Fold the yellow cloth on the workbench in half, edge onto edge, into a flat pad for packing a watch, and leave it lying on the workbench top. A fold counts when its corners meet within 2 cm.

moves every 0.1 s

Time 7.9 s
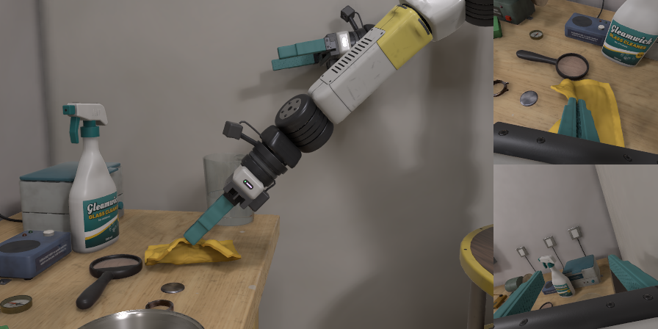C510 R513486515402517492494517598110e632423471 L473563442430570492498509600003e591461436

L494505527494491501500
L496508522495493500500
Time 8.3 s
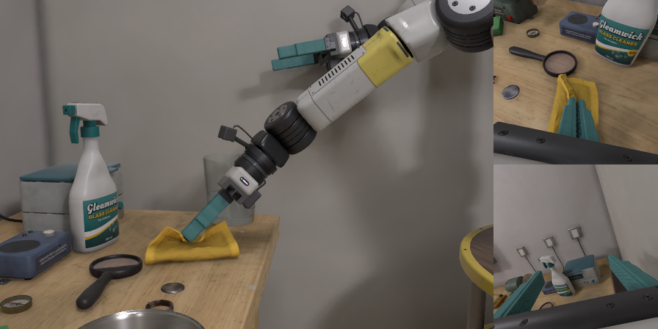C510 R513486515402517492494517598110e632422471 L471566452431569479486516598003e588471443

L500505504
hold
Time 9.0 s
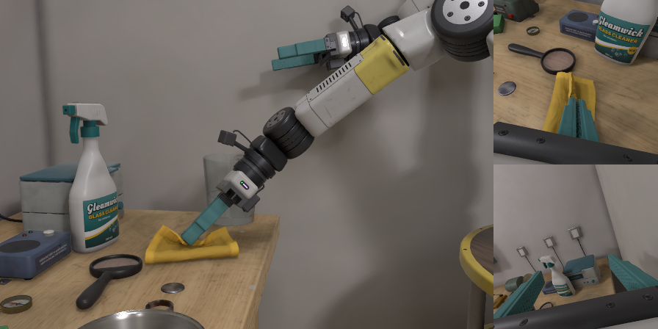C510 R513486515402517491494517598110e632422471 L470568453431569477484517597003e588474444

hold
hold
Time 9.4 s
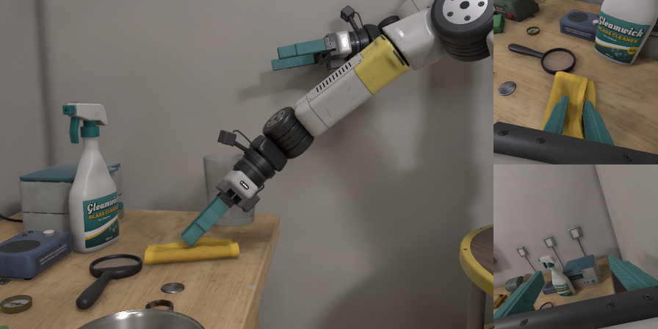C510 R513486515402517491494517598110e632422471 L470568453431569477484517597027e588474444

L502497499
L504489498
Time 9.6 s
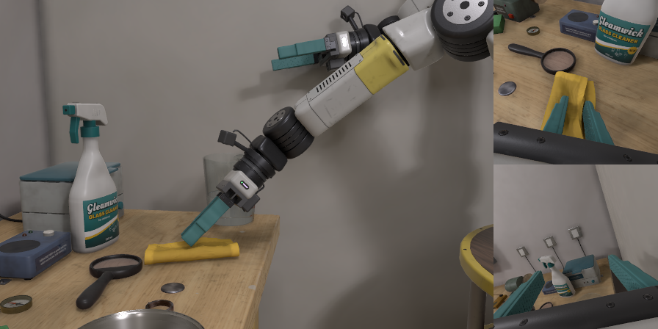C510 R513486515402517491494517598110e632422471 L470567453431569477484517597027e588473444

L508478497500500500540
L516469497500500500540
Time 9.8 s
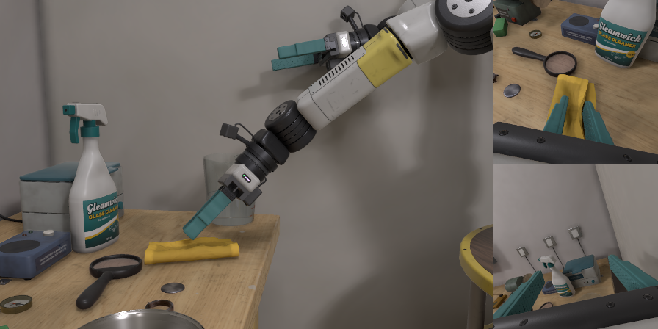C510 R513486515402517491494517598110e632422471 L472563453431569477484517597027e590470443

L523465497500500500540
L528466496500500500540
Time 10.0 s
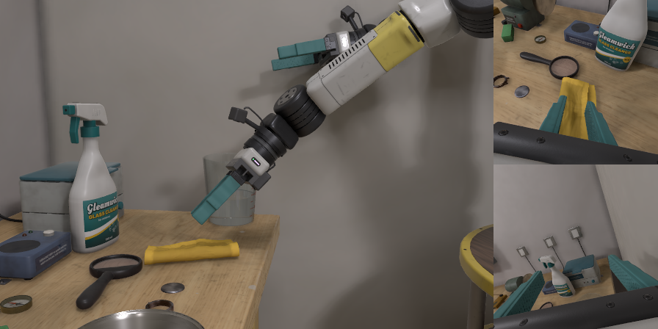C510 R513486515402517491494517598110e632422471 L477555452431568477484517597044e594463441

L530470495500499500540
L529476495500499500523
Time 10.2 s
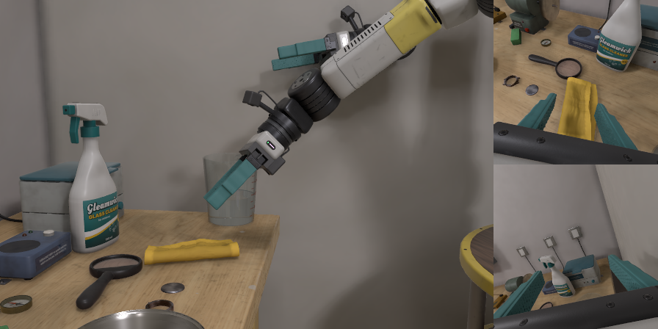C510 R513486515402517491494517598110e632423471 L483549451431568477484517597067e600456439

L526482497
L516490498
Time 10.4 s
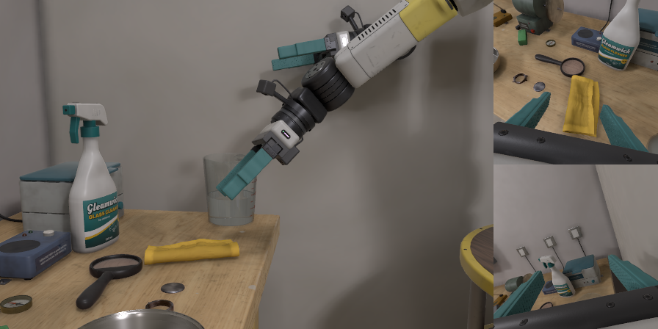C510 R513486515402517491494517598110e632423471 L489545451431568477484517597088e605452438

L505496498
hold
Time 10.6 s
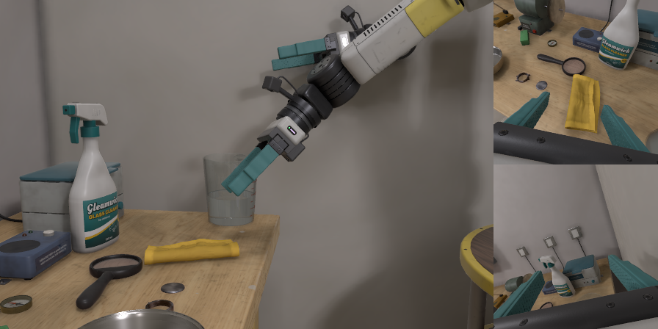C510 R513486515402517491494517598110e632423471 L490544451431568477484517597088e606451438

hold
hold
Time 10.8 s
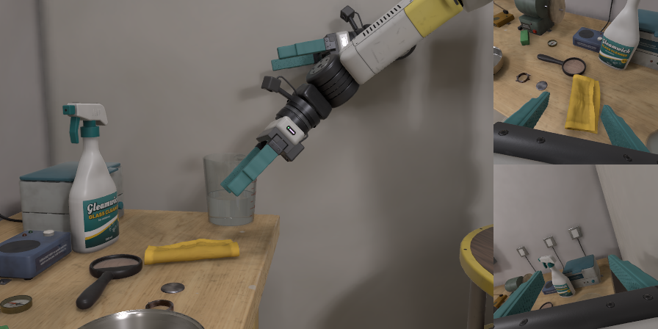C510 R513486515402517491494517598110e632423471 L490544451431569476484517597088e606451438

hold
hold
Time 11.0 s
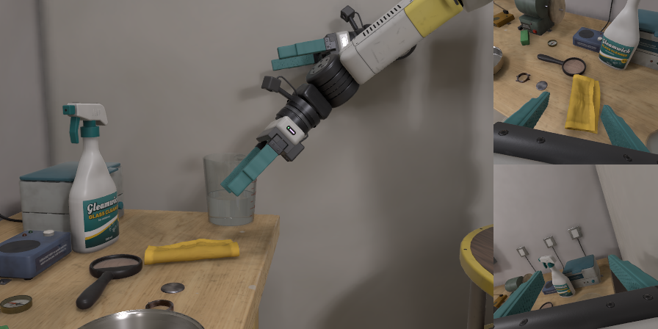C510 R513486515402517491494517598110e632423471 L490544451431569476484517597088e606451438

hold
hold
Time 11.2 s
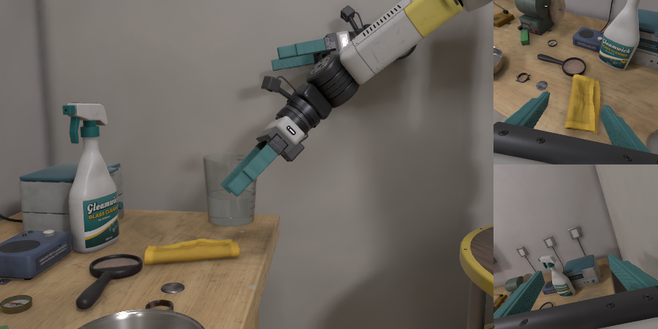C510 R513486515402517491494517598110e632423471 L490544451431569476484517597088e606451438

hold
hold
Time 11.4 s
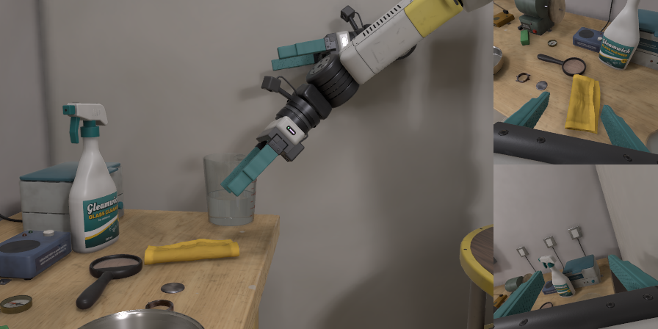C510 R513486515402517491494517598110e632423471 L490544451431569476484517597088e606451438

done
